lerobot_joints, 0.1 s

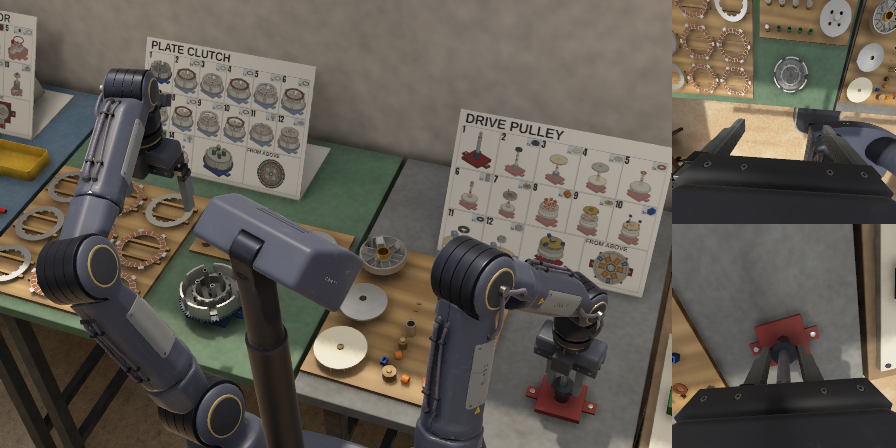R joints -39 30 -69 112 14 48 -22, 389 -328 56, 0 0 -100, -20 -98 0, 38. L joints -15 -5 -21 75 -23 107 -13, 323 391 357, 0 0 -100, 0 -100 0, 110. Torso joints 476. Base. Camera -654 -397 1432, 65 30 -70, 37 -93 -6
{"right_j1.pos": -39.2, "right_j2.pos": 30.5, "right_j3.pos": -69.4, "right_j4.pos": 111.7, "right_j5.pos": 13.9, "right_j6.pos": 48.1, "right_j7.pos": -22.2, "right_grip.pos": 34, "left_j1.pos": -15.1, "left_j2.pos": -5.3, "left_j3.pos": -20.6, "left_j4.pos": 74.7, "left_j5.pos": -22.9, "left_j6.pos": 106.9, "left_j7.pos": -12.8, "left_grip.pos": 100, "t1.pos": 475.7, "forward.pos": 0.0, "left.pos": 0.0, "turn_left.pos": 0.0}

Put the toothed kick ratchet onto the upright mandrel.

{"right_j1.pos": -39.2, "right_j2.pos": 30.5, "right_j3.pos": -69.5, "right_j4.pos": 111.7, "right_j5.pos": 13.9, "right_j6.pos": 48.2, "right_j7.pos": -22.2, "right_grip.pos": 48, "left_j1.pos": -15.1, "left_j2.pos": -5.3, "left_j3.pos": -20.6, "left_j4.pos": 74.7, "left_j5.pos": -22.9, "left_j6.pos": 106.9, "left_j7.pos": -12.8, "left_grip.pos": 100, "t1.pos": 475.8, "forward.pos": 0.0, "left.pos": 0.1, "turn_left.pos": 0.0}
